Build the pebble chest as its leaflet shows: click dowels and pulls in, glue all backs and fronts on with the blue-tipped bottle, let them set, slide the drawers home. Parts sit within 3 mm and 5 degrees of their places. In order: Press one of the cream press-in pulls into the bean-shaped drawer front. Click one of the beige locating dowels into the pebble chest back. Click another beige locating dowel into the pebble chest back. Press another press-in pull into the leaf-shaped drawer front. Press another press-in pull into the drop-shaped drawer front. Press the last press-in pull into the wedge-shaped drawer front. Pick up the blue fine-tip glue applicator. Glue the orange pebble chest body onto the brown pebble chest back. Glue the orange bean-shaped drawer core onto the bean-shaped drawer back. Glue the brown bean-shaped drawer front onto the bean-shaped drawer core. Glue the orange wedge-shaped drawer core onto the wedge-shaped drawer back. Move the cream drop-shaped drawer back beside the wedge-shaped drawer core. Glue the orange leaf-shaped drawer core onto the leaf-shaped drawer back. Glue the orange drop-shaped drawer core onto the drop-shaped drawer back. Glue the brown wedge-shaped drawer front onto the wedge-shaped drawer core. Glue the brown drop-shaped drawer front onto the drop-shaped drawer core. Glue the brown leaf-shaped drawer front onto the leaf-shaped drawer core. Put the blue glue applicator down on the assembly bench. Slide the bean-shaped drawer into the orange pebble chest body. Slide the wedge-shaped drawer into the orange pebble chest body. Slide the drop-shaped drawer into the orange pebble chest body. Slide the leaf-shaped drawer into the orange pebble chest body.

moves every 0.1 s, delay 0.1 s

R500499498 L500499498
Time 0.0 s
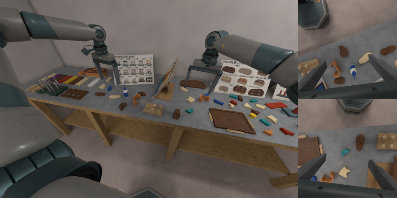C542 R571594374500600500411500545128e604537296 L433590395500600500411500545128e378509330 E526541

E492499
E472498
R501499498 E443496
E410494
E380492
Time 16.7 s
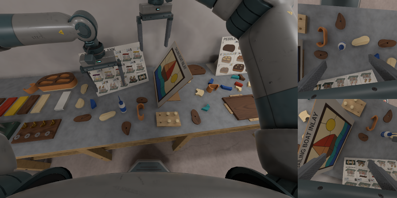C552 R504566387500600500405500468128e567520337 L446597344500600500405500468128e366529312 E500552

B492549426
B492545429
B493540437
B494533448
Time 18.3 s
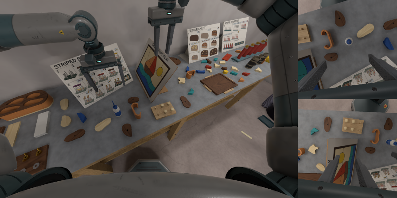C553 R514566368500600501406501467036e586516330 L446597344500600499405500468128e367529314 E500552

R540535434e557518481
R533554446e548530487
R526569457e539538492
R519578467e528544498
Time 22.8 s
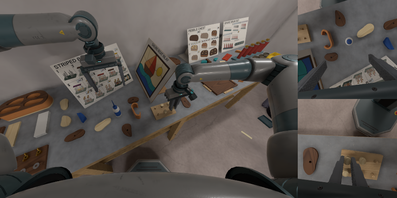C553 R536634335500600500404500472020e620555319 L446597344500600499405500468128e367529314 E500552

R552484487500544500500
R552494492500549500500e541496461
R547498501500550500500
R538499513500551500500
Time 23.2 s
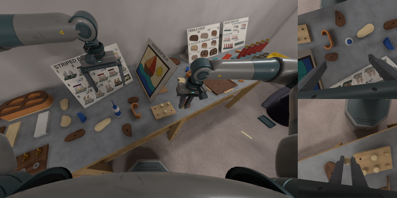C552 R551629332500600500402500519020e633553307 L446597344500600500405500468128e366529315 E500552

R529499525500551500500
R519499539500551500500
R510499548500549499500
R504500550500544499500e485501518
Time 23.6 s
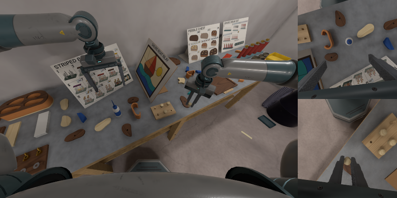C552 R560629341499600500427500568020e636554304 L446597344500600500405500468128e366529315 E500552

R501502545500538499500e484500518
R500505533501527500500
R500507520501517500500
R500506509
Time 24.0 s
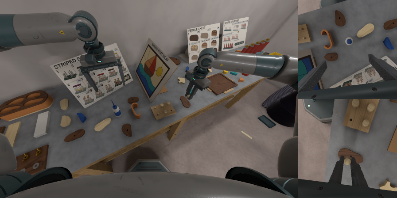C553 R561629353500600499457501590020e632554308 L446597344500600499405500468128e366529314 E500552

R500504503
R500501500501501500500
hold
hold
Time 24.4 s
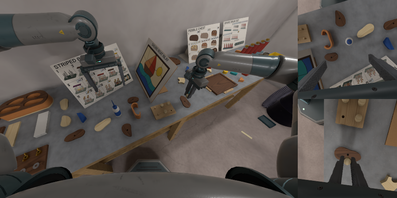C552 R561631356500600500464500593020e631554309 L446597344500600500405500468128e366529315 E500552

hold
R500509500
R500519501
R500526501
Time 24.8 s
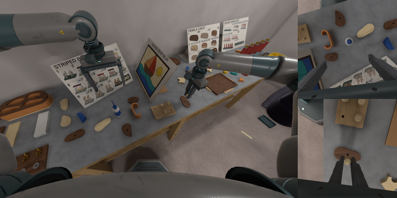C552 R561633356500600500464500593020e632555309 L446597344500600500405500468128e366529315 E500552

R500526500
R500523499
R500520499
R499517499
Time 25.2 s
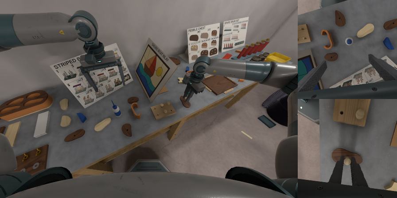C553 R561642356500600500464500593020e631560309 L446597344500600499405500468128e366529314 E500552

R499514499
R500509499
R500507499
R500504499
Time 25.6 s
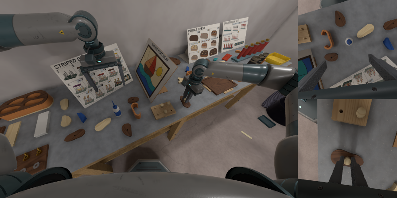C552 R561644357500600500464500593020e631561310 L446597344500600500405500468128e366529315 E500552

R500500499
R500499499
hold
hold
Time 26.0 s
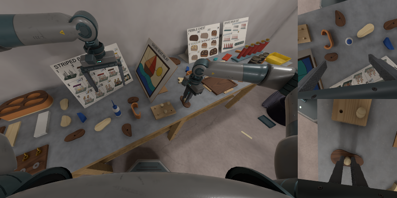C552 R561644357500600500464500593020e631561310 L446597344500600499405500468128e366529315 E500552

hold
R500499498500500500512
hold
hold
R500499499
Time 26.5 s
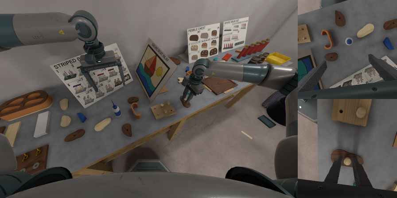C553 R561644356500600500464500593032e631561310 L446597344500600499405500468128e366529315 E500552

R500493499
R500482500
R498468495e500483501
R494457487e501477500
R488458470e505478497
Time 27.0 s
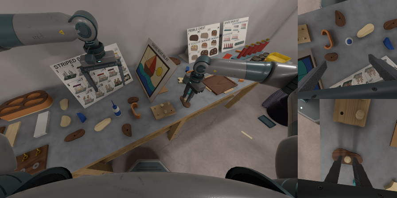C553 R561638356500600500464500593032e631559309 L446597344500600499405500468128e366529314 E500552

R480470450500501500500e504486496
R472484435e500494500
R464494429e491499509
R452497436499501500497
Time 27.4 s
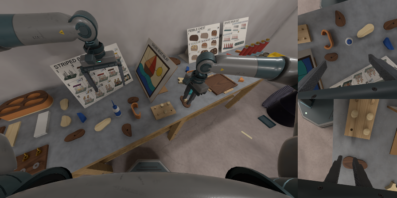C552 R553629339500600501465499594032e632553309 L446597344500600499405500468128e366529315 E500552

R439499449499501500497
R428500467
R423500484499501500500e427502552
R426500496
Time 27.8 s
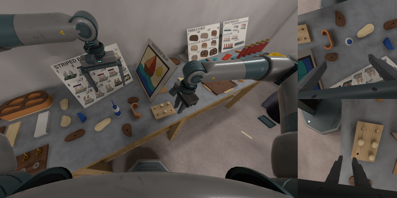C552 R535629327500600501465500594029e622554318 L446597344500600499405500468128e366529315 E500552

R435499502
R448499503500501501500
R463499502
R477499501
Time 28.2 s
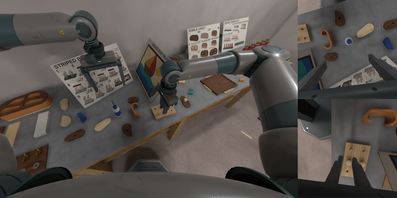C553 R514629327501600500467500594029e598554332 L446597344500600499405500468128e367529314 E500552

R488499500
hold
hold
hold
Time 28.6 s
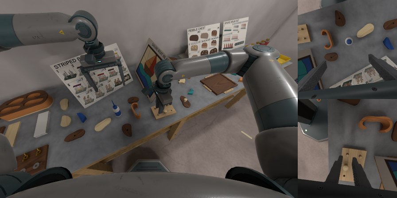C553 R511628328500600500467500594029e595555334 L446597344500600500405500468128e367529314 E500552

R500509499
R501519499
R501529499
R501531499
R501528499
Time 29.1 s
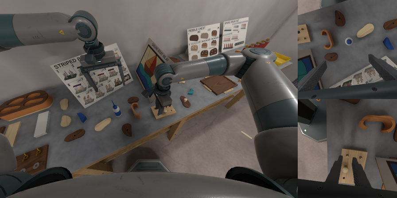C552 R511633328500600500467500594029e595558334 L446597344500600500405500468128e367529315 E500552

R500521499
R500513499
hold
hold
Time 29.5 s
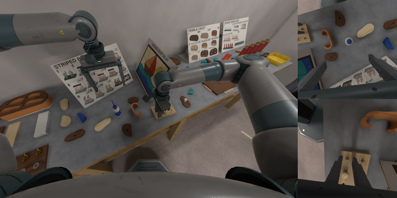C553 R511641328500600500467500594029e595564333 L446597344500600499405500468128e366529314 E500552

hold
R501499499500500500471
hold
hold
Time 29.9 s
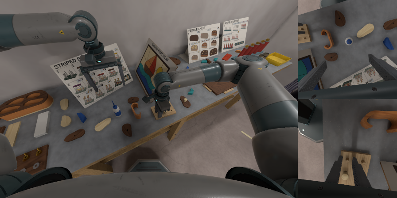C553 R511642328500600500467500594024e595564333 L446597344500600499405500468128e366529314 E500552

hold
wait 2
R500488499
R502475500500499500500e501479501
R508458505500493500500e509467499
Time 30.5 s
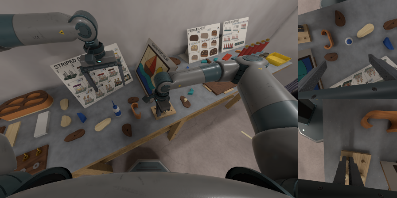C553 R511641328500600500467500594008e595564333 L446597344500600499405500468128e366529314 E500552

R518446512500485500500 L502500499500500500460
R532442522500475500500 L511504498500502500460
R543442531500466500500 L523510497500505500460e517500516
R551446537500460500500 L541519496500510500460
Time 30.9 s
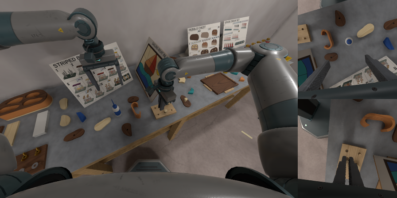C553 R515625331500600500455500589008e600551332 L447596344500600499405500468092e367528315 E500552

R555447540500457500500 L555528496500513500460
R555448540500456500500 L566534495500516500477
R555448540500456499500 L572537495500517500500
R554449539501456499500 L574537494501518500500e569519540
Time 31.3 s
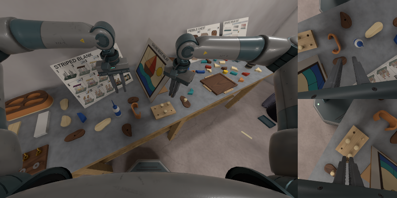C553 R534608345499600500417499556008e617542321 L464606343500600499402500482030e384533328 E500552

R551451538501458499500 L575538494501518500500e570519536
R546456533501462499500 L573537493501518499500
R539462528500468499500 L571536494501517499500
R529471520500476499500 L562532495501515499500
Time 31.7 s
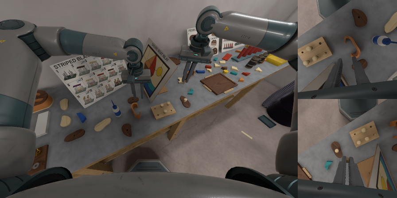C553 R548594355499600500402499519008e622538316 L484617341499600499400499499030e401538336 E500552

R519480514500483499500 L553527495501513499500
R510488508501490499500 L538520496500510499500
L526513497501507499500
L514507498
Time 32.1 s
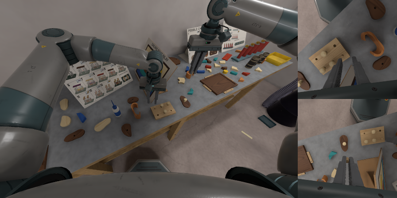C553 R556587361500600499400500497008e624536314 L502627340499600500401499515030e419544341 E500552

hold
L502500499500501499500
hold
hold
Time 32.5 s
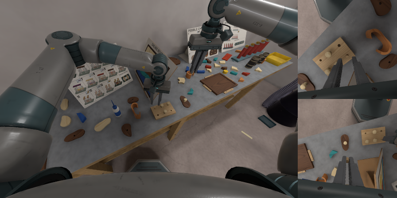C553 R556586362500600500400500495008e624536314 L506629339500600500402500518030e423546342 E500552

hold
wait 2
L497499499
R498499498 L496499499
hold
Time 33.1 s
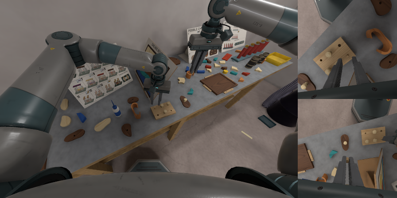C553 R556586362500600500400500495008e624536314 L506629339500600500402500519030e423546342 E500552

hold
hold
hold
L500509499
L500519499
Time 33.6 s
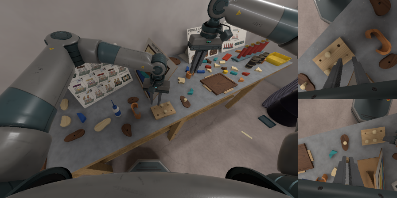C553 R556586361500600500400500495008e624536314 L506628339500600500402500519030e422546342 E500552

L500528499
L500531499
L500528499
L499522499
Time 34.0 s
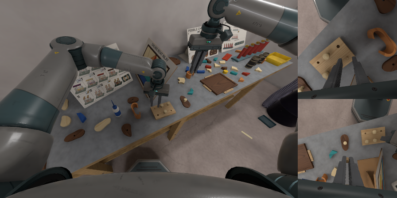C553 R556586361500600500400500495008e624536314 L506637340500600500402500519030e423553342 E500552

L500512499
hold
L499501498
hold
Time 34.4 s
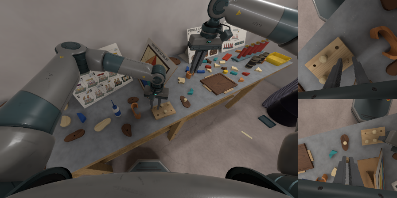C553 R556586361500600500400500495008e624536314 L506641340500600500402500519030e423555342 E500552

L499500499500500500470
hold
hold
L499499499
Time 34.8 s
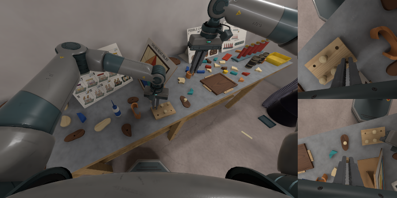C553 R556586361500600500400500495008e624536314 L506642340500600500402500519009e423555342 E500552

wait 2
R499503507 L499488499
R499507516e495504505 L500476498501498500500e500483500
R499514528 L505462493501490500500e504473500
R500519537 L511454487500480500500
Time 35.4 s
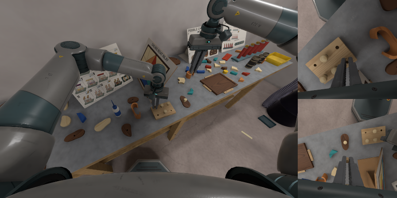C553 R556587363500600500400500495008e623536314 L506639340500600500402500518009e423553342 E500552

R500520539 L518455481500468500500
R500519536 L522462476500460500500
R500514527 L525469474500456500500
R500510519 L525474473499456500500
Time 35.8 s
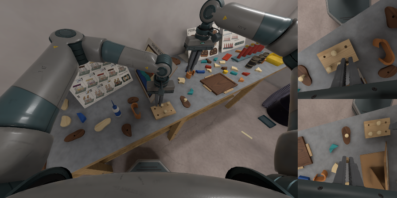C553 R556593375500600499400500495008e619539319 L511626335500600501401500490009e428544342 E500552

R499505510 L522478476500460500500
L518482479500466500500
L513487484500475500500e517488498
R499499500 L509490489500482499500
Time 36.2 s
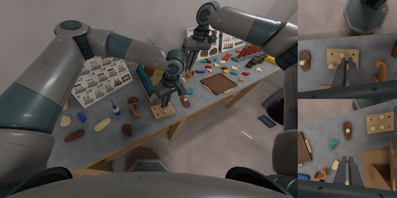C553 R556596380500600500400500495008e616541321 L519618327499600500417500444009e437537342 E500552

hold
hold
L500499498
L499499499500499500500
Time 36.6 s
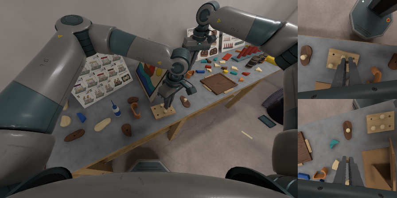C553 R557596380500600500400500495008e616541321 L521616325500600500424500435009e439536341 E500552

hold
L499499499
hold
hold
B502496499
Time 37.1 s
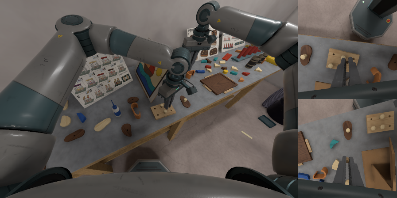C553 R557596380500600500400500495008e616541321 L521616325500600500425500434009e439535341 E500552

B506490499
B509483500
B512477500
B515471500
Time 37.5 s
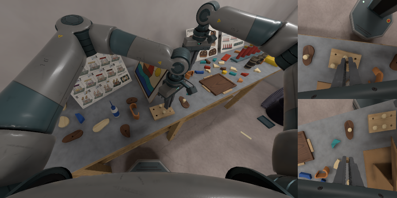C552 R557596381500600500400501495008e617541321 L521616325500600500425501434009e440536342 E500552

B518466500
B520461500
B522457500
B524452500
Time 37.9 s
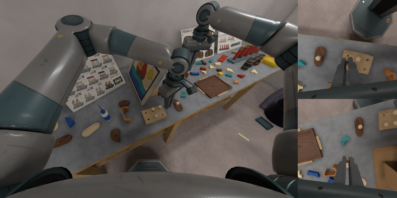C553 R557596381500600500400500495008e617541321 L521616325500600500425500434009e439536341 E500552

B526448500
B529444500
B531441499
B532438499
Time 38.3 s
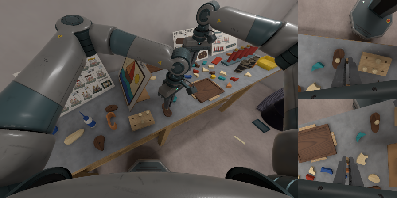C552 R557596381500600500400500495008e617541321 L521616325500600500425500434009e439536342 E500552

B533436500
B534434500
B535433500
B535432500
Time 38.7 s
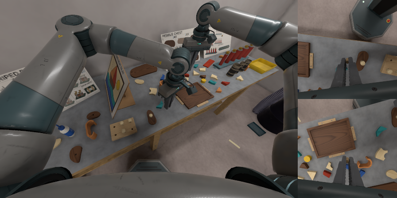C553 R557596380500600500400500495008e616541321 L521616325500600500425500434009e439536341 E500552

B535432500
B535431499
B535432499
B535433500
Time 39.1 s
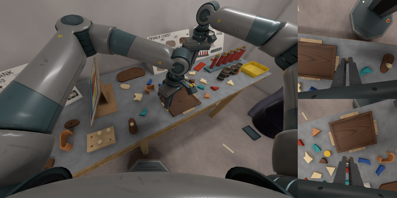C553 R557596380500600500400500495008e616541321 L521616325500600500425500434009e439535341 E500552

B534435500
B532437500
B531440500
B529444500
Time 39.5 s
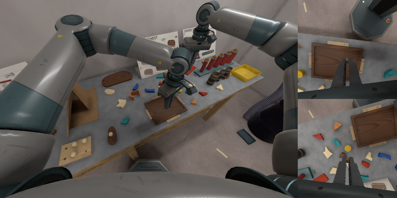C553 R556596380500600500400500495008e619540322 L521616324500600500425500434009e441535342 E500552

B527447500
B525451500
R498498498 B524455500
B521460499
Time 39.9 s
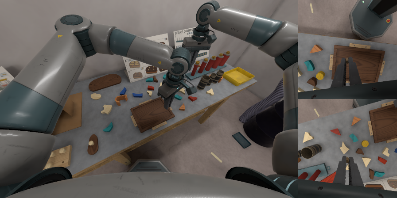C553 R556596380500600500400500495008e616540321 L521616324500600500425500434009e438535341 E500552

B518465500
B515470500
B513475500
B510481500
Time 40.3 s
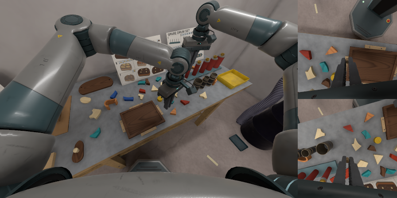C553 R556596380500600500400500495008e615540320 L520616324500600500425500434009e438535341 E500552

B507487500
B503493500
hold
hold
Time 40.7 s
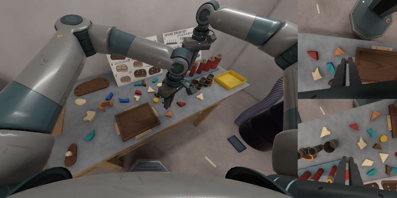C553 R556596380500600500400500495008e615540320 L520616324500600500425500434009e438535341 E500552

hold
hold
hold
hold
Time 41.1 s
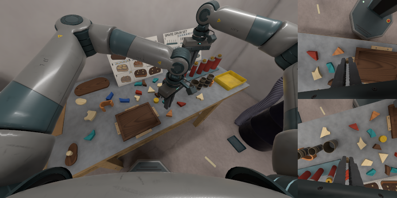C552 R557596380500600500400500495008e616540321 L521616325500600500425500434009e439535341 E500552

hold
hold
R507494498 L489499506500498500500
R518490499 L478499514500496500500
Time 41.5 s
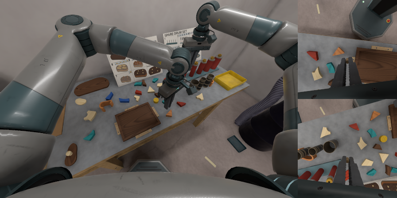C553 R557596380500600500400500495008e616540321 L521616325500600500425500434009e438535341 E500552

R533483499 L461499527500493500500
R541479499 L447499536500490500500
R544477498 L436499544500488500500
R540479498 L431500547500487500500
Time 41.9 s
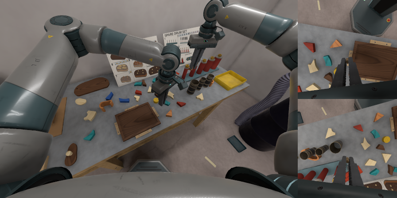C553 R565592380500600500400500495008e620539317 L512616332500600500429500430009e428536341 E500552

R531483498 L428500549500487500500e432503486
R522487499 L428500550500487500500
R512492499 L428499550501487500500
R506496499 L428499550501486501500
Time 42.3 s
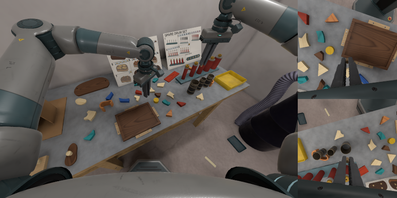C553 R577586380500600500400500495008e626537312 L488616350501600499441500419009e401537336 E500552

L428499550501486501500
L428499550500486501500
L428499550500487500500
L428499550500487500500e467505483
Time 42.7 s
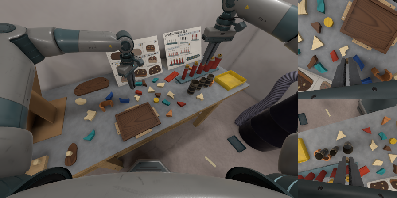C553 R578586380500600500400500495008e626537312 L468616364500600500452500412009e390539332 E500552

L428499550501487500500e474504486
L428499549501487501500e480505489
L428499550501486501500e485505491
L428500550501486501500
